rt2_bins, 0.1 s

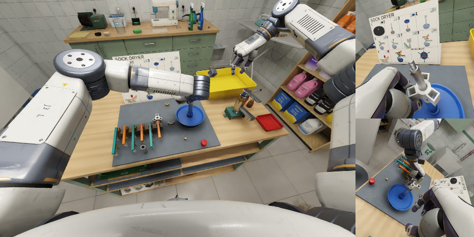R 617 -292 312, 0 0 -100, -17 99 0, 15, tips 15 26 124, 15 68 126, 7 44 74, -10 40 66, -22 39 59. L 578 -73 165, 20 -24 -95, -73 -68 2, 0, tips 16 -38 123, 17 -51 124, 7 -45 63, -10 -43 56, -22 -42 51. Camera 126 -3 595, 63 -2 -78, -4 -100 0

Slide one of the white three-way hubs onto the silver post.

0 128 128 128 128 128 128 217 128 128 128 128 128 128 128 128 128 128 128 128 128 128 128 128 128 125 128 128 128 255 128 127 127 128 129 127 128 128 128 128 128 128 128 128 128
